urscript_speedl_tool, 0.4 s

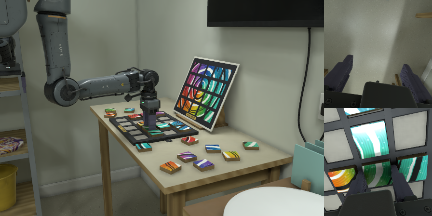R -57 418 1233, 0 100 0, 42 0 -91, 49. L -671 279 1329, 0 100 0, 91 0 42, 94. Base. Camera 1246, 0 26 96, 100 1 0

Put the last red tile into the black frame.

speedl(in_tool([0.000, 0.000, -0.014, 0.00, 0.00, 0.00]), a=5) # right
rq_move(81) # right
speedl(in_tool([0.000, 0.000, 0.000, 0.00, 0.00, 0.00]), a=5) # left
rq_move(0) # left
set_base([0.000, 0.000, 0.000])
